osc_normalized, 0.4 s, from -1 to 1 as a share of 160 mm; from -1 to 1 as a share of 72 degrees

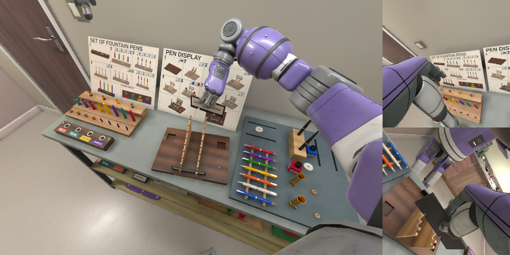R 473 -234 224, 19 27 -94, -84 54 -1, 0, tips 17 41 123, 22 57 125, 5 54 125, -13 50 121. L 574 32 504, 0 0 -100, -100 0 0, 96, tips 15 12 123, 21 -106 124, 4 -106 125, -13 -107 122. Base. Head -21 50. Camera 100 -28 590, 60 -23 -77, -36 -93 0

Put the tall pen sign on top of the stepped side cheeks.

[0.117, 0.121, -0.205, 0.002, 0.004, 0.174, 1.00, 0.000, 0.000, 0.000, 0.000, 0.000, 0.000, 0.000, 0.000, 0.000, 0.000, 0.000, 0.000, 0.000, 0.000, 0.000, 0.000, 0.000, 0.000, -1.00, 0.000, 0.000, 0.000, 0.000, 0.000, 0.000, 0.000, 0.000, 0.000, 0.000, 0.000, 0.000, 0.000, 0.000, 0.000, 0.000, 0.000]
